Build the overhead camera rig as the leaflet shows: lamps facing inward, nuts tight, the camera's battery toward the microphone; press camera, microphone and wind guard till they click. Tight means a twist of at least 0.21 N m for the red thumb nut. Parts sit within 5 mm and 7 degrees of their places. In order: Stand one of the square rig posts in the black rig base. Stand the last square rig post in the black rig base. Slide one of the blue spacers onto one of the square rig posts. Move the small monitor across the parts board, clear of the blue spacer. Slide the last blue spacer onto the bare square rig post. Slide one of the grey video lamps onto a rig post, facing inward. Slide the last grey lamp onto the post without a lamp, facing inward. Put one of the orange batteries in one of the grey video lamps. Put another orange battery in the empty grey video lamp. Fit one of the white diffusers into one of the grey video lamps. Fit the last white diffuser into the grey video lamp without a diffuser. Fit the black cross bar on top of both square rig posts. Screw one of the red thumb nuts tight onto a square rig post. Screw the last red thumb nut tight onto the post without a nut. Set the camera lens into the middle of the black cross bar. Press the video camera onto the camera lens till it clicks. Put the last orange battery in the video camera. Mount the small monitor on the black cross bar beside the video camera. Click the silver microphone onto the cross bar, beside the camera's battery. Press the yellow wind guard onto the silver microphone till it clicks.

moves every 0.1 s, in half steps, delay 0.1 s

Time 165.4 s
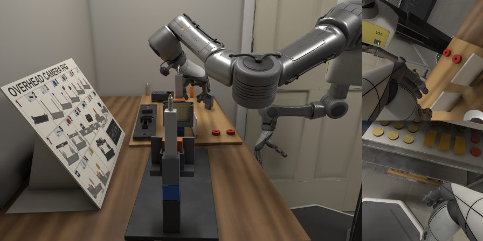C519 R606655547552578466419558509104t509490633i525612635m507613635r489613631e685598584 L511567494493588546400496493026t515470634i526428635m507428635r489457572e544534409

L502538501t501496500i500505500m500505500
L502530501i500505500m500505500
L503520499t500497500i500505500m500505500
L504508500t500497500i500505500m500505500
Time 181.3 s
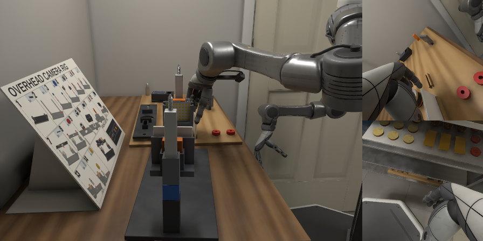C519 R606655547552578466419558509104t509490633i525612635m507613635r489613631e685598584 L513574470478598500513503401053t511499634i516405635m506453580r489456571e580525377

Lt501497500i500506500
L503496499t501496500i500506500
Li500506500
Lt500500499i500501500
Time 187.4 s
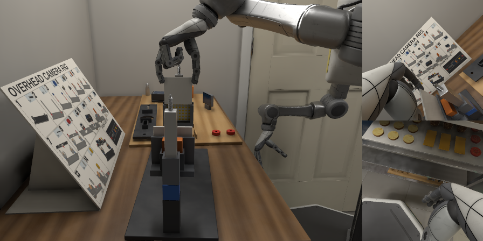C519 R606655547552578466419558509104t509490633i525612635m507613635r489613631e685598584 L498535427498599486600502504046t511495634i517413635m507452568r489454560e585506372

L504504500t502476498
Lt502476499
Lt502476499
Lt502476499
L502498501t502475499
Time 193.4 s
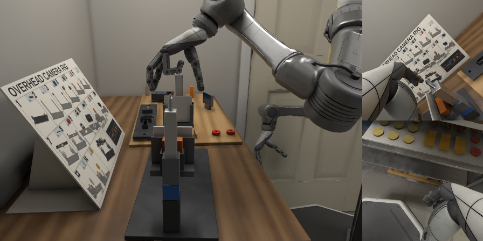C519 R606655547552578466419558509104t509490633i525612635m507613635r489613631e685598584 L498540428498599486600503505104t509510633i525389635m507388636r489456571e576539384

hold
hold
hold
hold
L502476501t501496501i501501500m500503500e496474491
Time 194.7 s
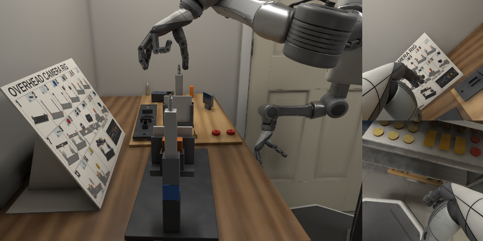C519 R606655548552578466419558509104t509490633i525612635m507613635r489613631e685597584 L488530453500599489600501506095t510503634i525390636m507392636r489456571e559500388

L464528593509500501500
L464540593508500502500
L467548592508500502500
L471558589
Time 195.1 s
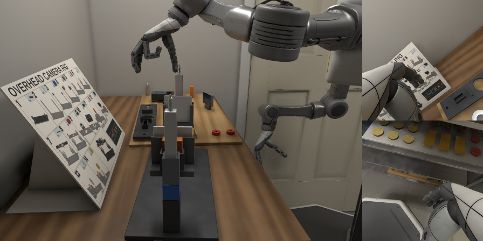C519 R606655547552578466419558509104t509490633i525612635m507613635r489613631e685598584 L480537472500600494600500507097t509505634i525392635m507392636r489456571e544511402

L474562584506502501500
L474566580506500501500
L472568579506500501500
L473572577
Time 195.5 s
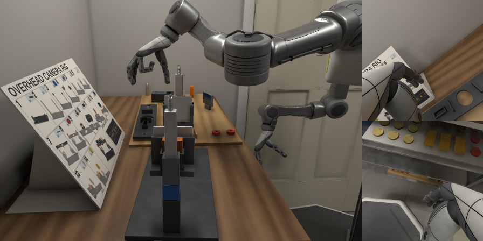C519 R606655547552578466419558509104t509490633i525612635m507613635r489613631e685598584 L473551490501600497600500507097t509505634i525392635m507392635r489456571e536525417

L477576570503500502500
L486574552503500502500
L491568534
L499556518e509544519
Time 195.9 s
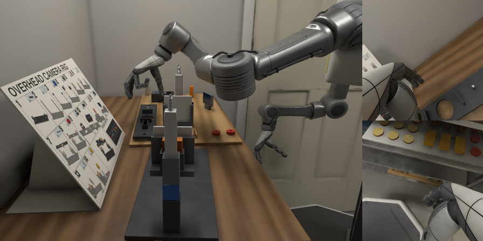C519 R606655548552578466419558509104t509490633i525612635m507613635r489613631e685598584 L468567502501600499600499507097t509505634i525392635m507392635r489456571e535535427

L503544506
L503524502
L502508501502500501500
L503500502
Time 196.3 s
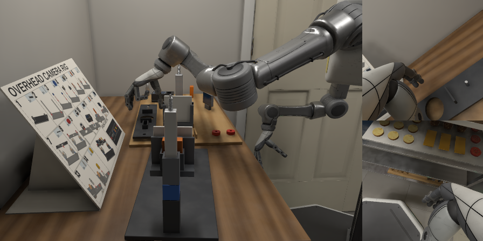C519 R606655547552578466419558509104t509490633i525612635m507613635r489613631e685598584 L467575504500600500600500507097t509505634i525392635m507392635r489456571e536540428

hold
L502500501t500499500i500503500m500501500
L503514499t501496500i500506500m500505500
L504530500i500506500
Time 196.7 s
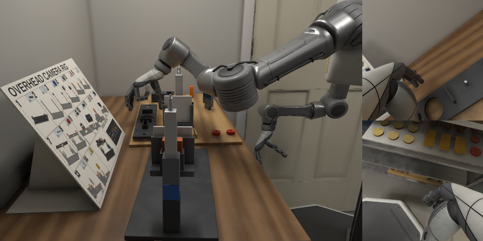C519 R606655547552578466419558509104t509490633i525612635m507613635r489613631e685598584 L467576504500600500600500507094t510504634i525395635m507392635r489456571e537541428

L503536502t501497500i500506500m500505500
L502538501t501496500i500506500m500505500
L503530499i500506500m500505500
L503520499t501496500i500506500m500505500
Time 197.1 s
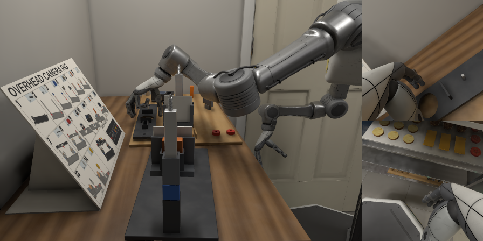C519 R606655547552578466419558509104t509490633i525612635m507613635r489613631e685598584 L467585504500600500600500507081t511499634i525403635m506399635r489456571e538545429

L504508500t501496500i500506500m500505500
Lt501496500i500506500m500505500
Lt501496500i500501500m500505500
L502496501t501496500m500505500
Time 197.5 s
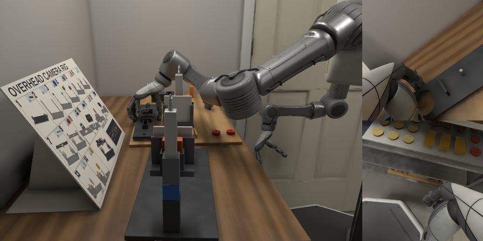C519 R606655547552578466419558509104t509490633i525612635m507613635r489613631e685598584 L468587504500600500600500507071t511494634i525408635m506406635r489456571e539545428

Lt500501500m500505500
Lt500496500i500503500m500502499
Lt501486500i500508500m500505499r500500497
Lt501477499i500511500m500509499
Lt501475498i499512500m500510499r500500497
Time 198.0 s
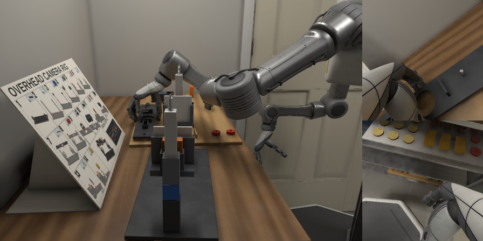C519 R606655547552578466419558509104t509490633i525612635m507613635r489613631e685598584 L468587504500600500600500507067t512492634i526409635m506409635r489456569e539545429

Lt501475497i499513499m500512498r500500497
Lt501476497r500500497
Lt501476497r500500497
Lt501476498m500511498r500499497
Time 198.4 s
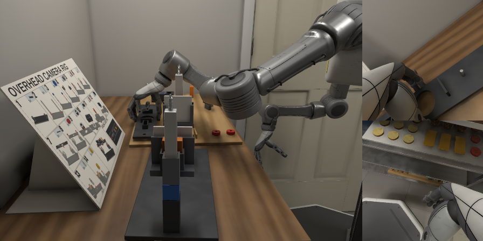C519 R606655547552578466419558509104t509490633i525612635m507613635r489613631e685598584 L467587504500600500600500507066t512492634i525409635m507409635r489456566e539545429

Lt501475498r500499497
L503494502t501475497r500499497
L503484502t501475497r500499497
L502468501t501475497
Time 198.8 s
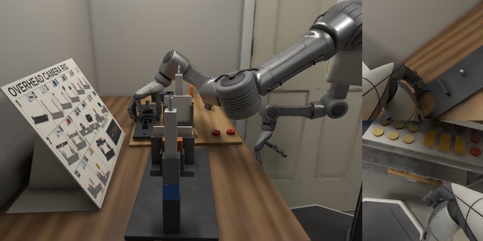C519 R606655547552578466419558509104t509490633i525612635m507613635r489613631e685598584 L468586504500600500600500507066t512492634i526409635m507409635r489455562e539545429

L503444499t501475498r500499499
L503424499t501476498r500499499e483464497
L504406498t501476498e480456498
L506396494t501475497e480454498
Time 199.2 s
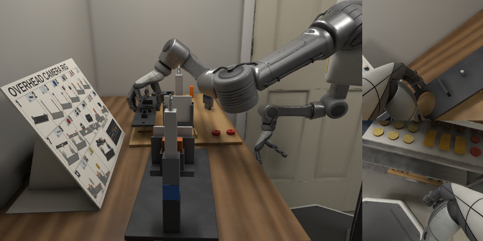C519 R606655547552578466419558509104t509490633i525612635m507613635r489613631e685598584 L468572504500600501600500507066t512492634i526409635m507409635r489454560e536539428

L509396477t501475497e488452486
L514400460t501475497e497450470
L518410441t501476498e507448453
L523420430t501476498e517450440
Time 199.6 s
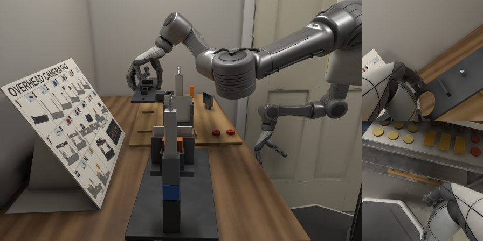C519 R606655547552578466419558509104t509490633i525612635m507613635r489613631e685598584 L470552495500600501600500507066t512492634i526409635m507409635r489454560e535528421

L523430421500502500500t501475497e526450432
L526436416t501475497
L527438414t501475497
L526438413t501475498
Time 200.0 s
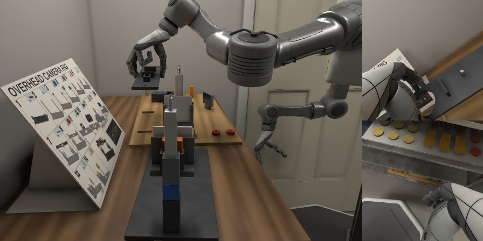C519 R606655547552578466419558509104t509490633i525612635m507613635r489613631e685598584 L475538478499600501600501506066t512492634i526409635m507409635r489454560e543517405

L527440411498502499500t501476498
L528442412t501476497
L529446411t502475497
Re498500499 L528452410498500499500t502475497e556490452
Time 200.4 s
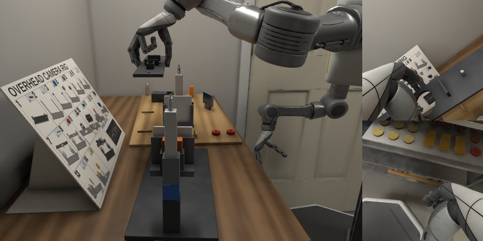C519 R606655547552578466419558509104t509490633i525612635m507613635r489613631e685598584 L481526456499600501600501504066t512492634i526409635m507409635r489454560e556505390

L529460408498502499500t502476498
L529470403t502476498
L531476400t502476498
L532480398498500499500t502475497
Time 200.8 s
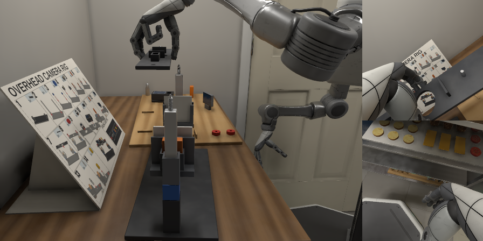C519 R606655547552578466419558509104t509490633i525612635m507613635r489613631e685598584 L487520435499600501600501503066t512492634i526409635m507409635r489454560e567514382

L531486400498502499500t502475497
L529490399t502475498
L529492399t502476498e543528481
L531492400497500498500t502476498e552510475
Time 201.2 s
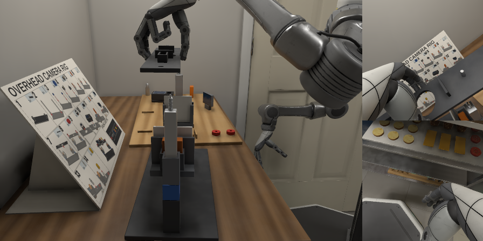C519 R606655547552578466419558509104t509490633i525612635m507613635r489613631e685598584 L492519415499600502600501502066t512492634i526409635m507409635r489454560e577524379

L529496411t502475497e548504477
L525500426498500499500t502475497e533510487
L516512454t502475497e525518494
L510522476t502476498
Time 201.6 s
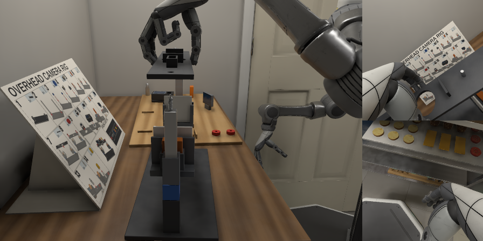C519 R606655547552578466419558509104t509490633i525612635m507613635r489613631e685598584 L497520399499600501600501501066t512492634i526409635m507409635r489454560e585527375

L506514490498500499500t502476498
Lt502476498
Lt502475497
Lt502475497
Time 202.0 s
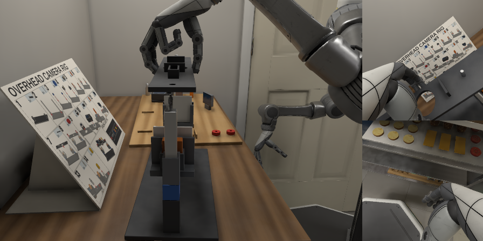C519 R606655547552578466419558509104t509490633i525612635m507613635r489613631e685598584 L498523398500600500600500501066t512492634i526409635m507409635r489454560e586529375

Lt502475498
L503498502500502500500t502476498
L503504502500504500500t502476498
L504506500500504500500t502475497
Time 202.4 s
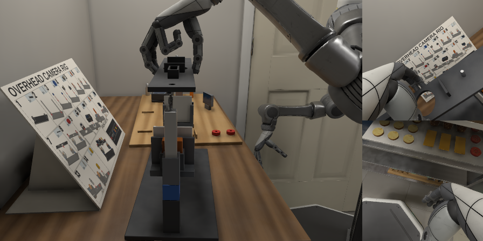C519 R606655547552578466419558509104t509490633i525612635m507613635r489613631e685598584 L498524398500600500600500499066t512492634i526409635m507409635r489454560e587529375

L504506500t502475497
L503506502t502475497
L503504502t502476498
L504500500t502476498
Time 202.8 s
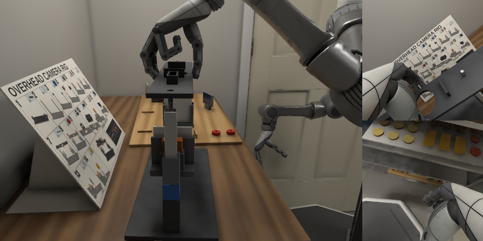C519 R606655547552578466419558509104t509490633i525612635m507613635r489613631e685598584 L498526398500600500600500499066t512492634i526409635m507409635r489454560e588531375

L504498500t502476498
Lt502475497
L503494502t502475497
Lt502475498
Lt502476498
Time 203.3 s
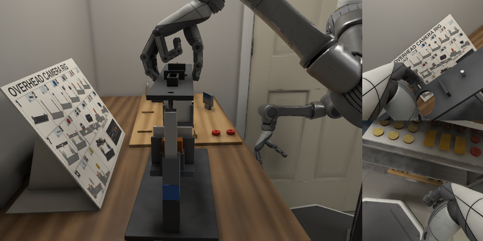C519 R606655547552578466419558509104t509490633i525612635m507613635r489613631e685598584 L498527398500600500600500499066t512492634i526409635m507409635r489454560e588531375

L503496502t501476498
L503504502t501476498
L504512500502500501500t501475498
L503512499t501475498
L503508499502502501500t501475497
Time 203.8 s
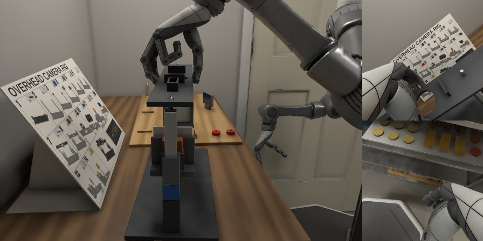C519 R606655547552578466419558509104t509490633i525612635m507613635r489613631e685598584 L498529398500600501600500499066t512492634i526409635m507409635r489454560e589533376

Lt501475497
Lt501476497
Lt501476497
Lt501476498
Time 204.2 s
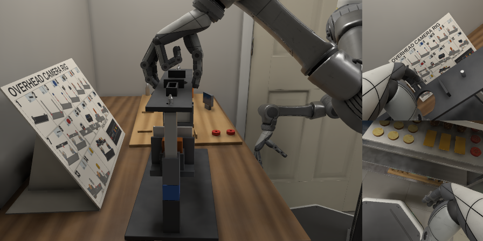C519 R606655547552578466419558509104t509490633i525612635m507613635r489613631e685598584 L498531398500600502600500498066t512492634i526409635m507409635r489454560e589534376

L503496502t501476498
L503500502t501476498
L503504502t501475498
L504506500t501475498
L504506500t501475498
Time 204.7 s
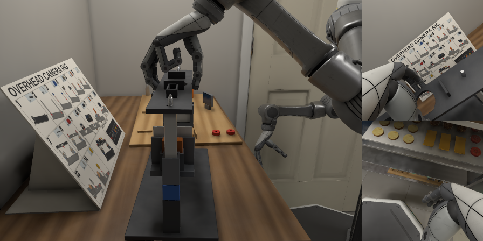C519 R606655547552578466419558509104t509490633i525612635m507613635r489613631e685598584 L498532398499600502600501498066t512492634i526409635m507409635r489454560e590535376

L502494501t501476497
Lt501476497
Lt501475498
Lt501475498
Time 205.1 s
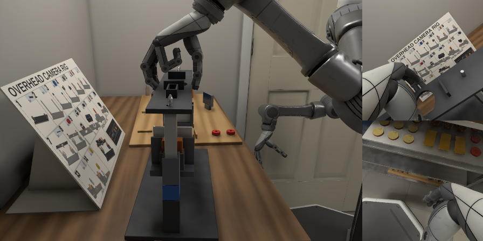C519 R606655547552578466419558509104t509490633i525612635m507613635r489613631e685598584 L497532398500600502600500498066t512492634i526410635m507409635r489454560e589535376

Lt501475498
L504496500t501475498
L504498500t501479498i499510499m500509498
Lt500491500i500504500m500504500
Lt500501500i500499500m500500501
L503496499m500499500
L503494499t500501500
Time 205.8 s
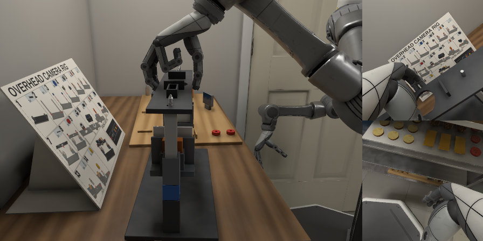C519 R606655548552578466419558509104t509490633i525612635m507613635r489613631e685598584 L498531398500600502600500498070t511494634i526408635m507407636r489454560e590535376

L503480502i500499500m500499499
L503460502t500502500i500498500m500498500
L504436500t499505500i500493500m500494500r500501502
L504420500i500493500m500493500r500501506
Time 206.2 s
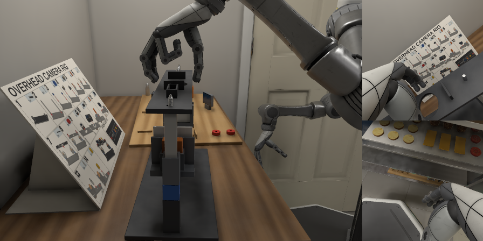C519 R606655547552578466419558509104t509490633i525612635m507613635r489613631e685598584 L498524398500600502600500498075t511496634i526405635m507405635r489454560e587530375

L507414511500506500500t500502500r500501507e487428487
L512416523500514500500r500501506e491426488
L522444538500522500500r500501505e490460497
L526480550500530500500r500501504
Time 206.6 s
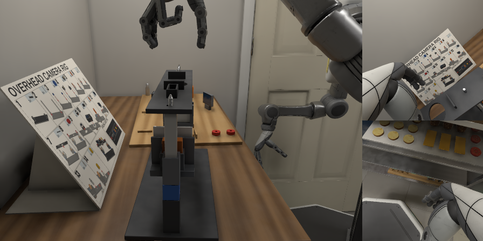C519 R606655547552578466419558509104t509490633i525612635m507613635r489613631e685598584 L500508403500600502599500488082t511498634i526400635m507400635r489456569e584518374

L526506555500534500500
L528518556500536500500
L529522557500536500500
L529520557500536500500
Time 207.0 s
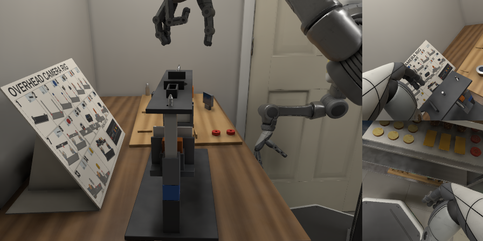C519 R606655547552578466419558509104t509490633i525612635m507613635r489613631e685598584 L505511415500600500593500462082t511498634i526400635m507400635r489456571e584521374

L528522558501536498500
L527524557503536499500
L527526557502534501500
L529532557500534500500
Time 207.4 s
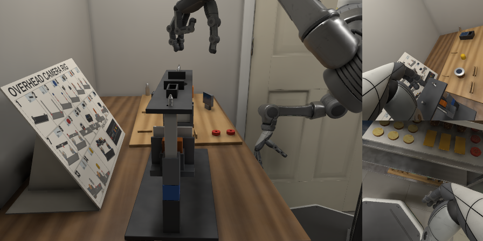C519 R606655547552578466419558509104t509490633i525612635m507613635r489613631e685598584 L511517429500600500577500437082t511498634i526400635m507400635r489456571e583525376

L529538557501536498500
L527544557501536498500
L527552557502536501500
L528558558502536501500
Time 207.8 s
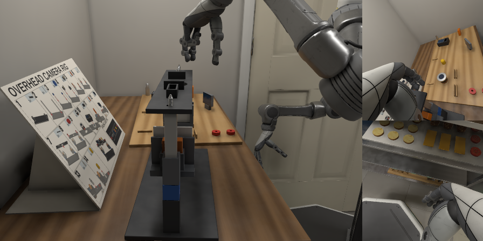C519 R606655547552578466419558509104t509490633i525612635m507613635r489613631e685598584 L516526440500600500560500420082t511498634i526400635m507400635r489456571e583530377

L528564558503536499500
L528568558501536498500
L529568557500536500500
L528568556502534501500
